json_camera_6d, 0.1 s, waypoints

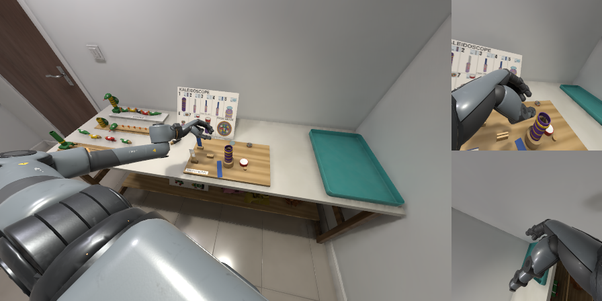R 569 283 261, -23 -80 55, 96 -9 27, 96, tips 17 -13 122, 29 106 123, 6 107 125, -18 107 121. L -79 -78 720, 82 42 38, -16 81 -56, 24, tips 17 -27 124, 25 -67 124, 6 -67 125, -13 -40 67. Base. Head 33 47. Camera 716, 0 -68 -73
{"right": {"position": [0.569, 0.283, 0.261], "rotation": [0.167, -0.592, -0.788, 0.960, -0.086, 0.268], "gripper": 0.096, "thumb": [0.017, -0.013, 0.122], "index": [0.029, 0.106, 0.123], "middle": [0.006, 0.107, 0.125], "ring": [-0.018, 0.107, 0.121]}, "left": {"position": [-0.079, -0.078, 0.720], "rotation": [0.546, -0.403, -0.735, -0.158, 0.812, -0.562], "gripper": 0.024, "thumb": [0.017, -0.027, 0.124], "index": [0.025, -0.067, 0.124], "middle": [0.006, -0.067, 0.125], "ring": [-0.013, -0.040, 0.067]}, "base": [0.000, 0.000, 0.000], "head": [0.569, 0.822]}

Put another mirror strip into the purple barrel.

{"right": {"position": [0.569, 0.283, 0.261], "rotation": [0.167, -0.592, -0.788, 0.960, -0.086, 0.268], "gripper": 0.096, "thumb": [0.017, -0.013, 0.122], "index": [0.029, 0.106, 0.124], "middle": [0.006, 0.107, 0.125], "ring": [-0.018, 0.107, 0.121]}, "left": {"position": [-0.128, -0.074, 0.736], "rotation": [0.549, -0.402, -0.733, -0.159, 0.810, -0.564], "gripper": 0.024, "thumb": [0.017, -0.027, 0.124], "index": [0.026, -0.068, 0.124], "middle": [0.006, -0.067, 0.125], "ring": [-0.013, -0.040, 0.067]}, "base": [0.000, 0.000, 0.000], "head": [0.569, 0.823]}
